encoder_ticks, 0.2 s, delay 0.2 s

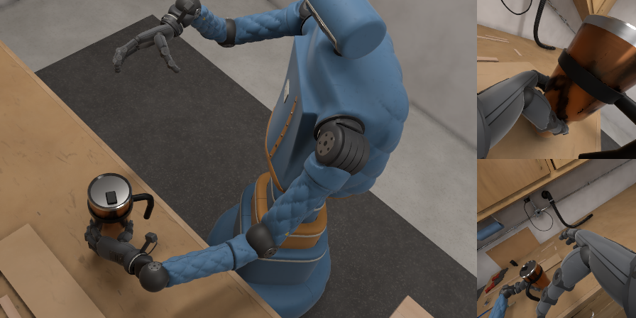R joints 54 18 -30 112 -126 67 -105, 529 15 365, -5 90 -42, 100 7 3, 96, tips 17 -29 113, 31 122 112, 6 125 113, -20 123 110. L joints 28 20 18 70 76 -72 2, 596 321 89, 11 -91 -41, -99 -12 0, 75, tips 12 -3 124, 28 -94 125, 6 -95 125, -17 -92 121. Torso joints 416. Camera 430 963 1314, -12 -58 -81, -99 1 14
2662,2256,1707,3318,615,2815,858,96,17,-29,113,31,122,112,6,125,113,-20,123,110,2370,2274,2249,2840,2911,1233,2074,75,12,-3,124,28,-94,125,6,-95,125,-17,-92,121,416

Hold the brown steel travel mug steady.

2863,2164,1520,3104,615,2821,786,96,17,-16,119,30,115,116,6,119,116,-19,121,113,2319,2224,2209,2984,2870,1242,2163,60,23,-58,111,26,-66,125,6,-76,123,-18,-89,122,415
